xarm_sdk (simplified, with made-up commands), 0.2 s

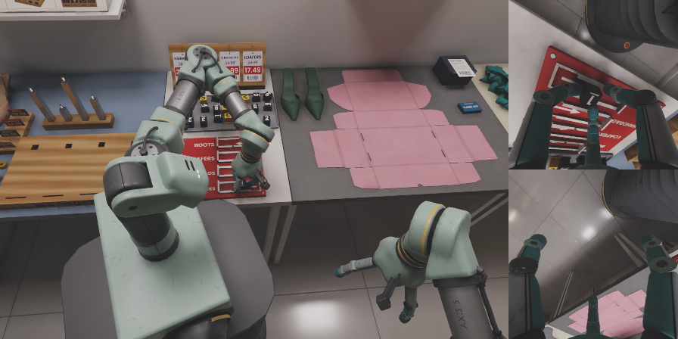R 412 -185 255, 0 0 -100, 0 100 0, 142, tips 0 -82 147, 71 41 147, -71 41 147. L 281 260 38, -17 5 -98, -74 -67 9, 36, tips 0 26 147, 22 -13 146, -22 -13 147. Base. Camera 76 -242 915, 25 50 -83, 92 -39 4
right.set_servo_cartesian([411.7, -184.8, 255.1, 180.0, -0.1, -180.0])
right.set_gripper_position(850)
right.move_thumb(0.0, -81.8, 146.7)
right.move_index(70.7, 40.8, 146.7)
right.move_middle(-70.7, 40.8, 146.7)
left.set_servo_cartesian([281.2, 260.0, 38.0, 174.9, 8.7, -48.8])
left.set_gripper_position(213)
left.move_thumb(0.0, 25.9, 146.6)
left.move_index(22.4, -13.2, 146.1)
left.move_middle(-22.0, -12.8, 146.8)
base.move(0.0, 0.0, 0.0)

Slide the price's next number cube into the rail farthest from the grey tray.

right.set_servo_cartesian([412.2, -184.8, 254.9, 180.0, -0.1, -180.0])
left.set_servo_cartesian([269.6, 263.8, 38.0, 174.4, 9.4, -49.0])
left.set_gripper_position(212)
left.move_index(22.4, -13.4, 146.1)
left.move_middle(-21.8, -12.7, 146.8)
base.move(-0.1, 0.2, 0.0)
